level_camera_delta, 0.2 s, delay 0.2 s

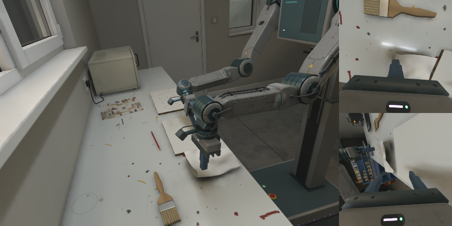R 69 487 839, 19 50 -84, -11 87 49, 76. L 59 490 550, -10 100 -3, -33 -1 94, 0. Camera 565, -5 45 89, 99 11 0

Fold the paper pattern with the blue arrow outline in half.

R500500500 L520533507502500494500
